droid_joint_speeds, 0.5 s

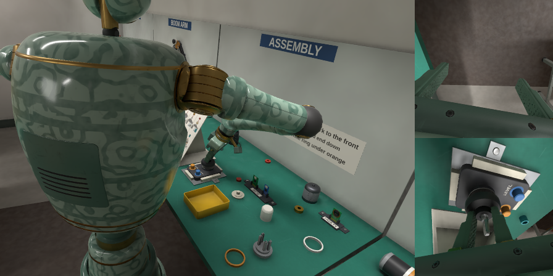R joints 64 61 -89 117 87 -59 -2, 387 -197 76, 11 39 -91, -96 27 0, 25. L joints 71 76 -74 112 114 -103 91, 401 400 180, 0 1 -100, -42 91 1, 110. Torso joints 372. Base. Camera -535 -384 623, 88 19 -44, 25 -97 8

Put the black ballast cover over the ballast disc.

[-0.05, -0.03, -0.01, -0.05, -0.05, 0.05, -0.03, 0.83, 0.00, 0.00, 0.00, 0.00, 0.00, 0.00, 0.00, 0.00, 0.000, 0.000, 0.000, 0.000]
